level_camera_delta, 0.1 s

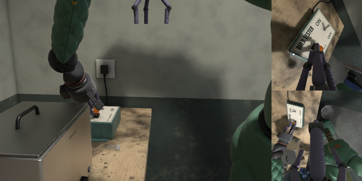R 47 -6 886, 0 100 0, 77 0 64, 102. L -142 272 826, 21 77 60, 36 -64 68, 21. Camera 1269, 0 25 97, 100 0 0

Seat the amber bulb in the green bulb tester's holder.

R500500501 L502513498498500500492
